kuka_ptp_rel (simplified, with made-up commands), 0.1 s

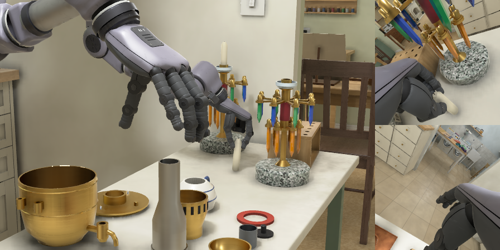R joints 25 25 86 26 -75 -2, 600 -440 332, 0 0 -100, 100 0 0, 96, tips 15 -12 123, 26 105 124, 5 106 125, -16 106 122, -40 102 103. L joints -16 11 87 -21 -46 58, 359 407 85, 0 -1 -100, -75 -66 0, 14, tips 15 -32 124, 22 -62 126, 5 -60 125, -11 -40 63, -27 -38 57. Torso joints 767. Base. Camera 989 -1107 506, -45 86 -22, 88 47 1

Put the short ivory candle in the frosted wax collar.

L: PTP_REL {A1 -0.87, A2 1.03, A3 4.33, A4 1.75, A5 -3.37, A6 -1.17}
L: GRIP(0.0)
L: SET_index({index_x -0.1, index_y 1.7, index_z -0.7})
L: SET_little({little_x 0.0, little_y 0.0, little_z -1.6})
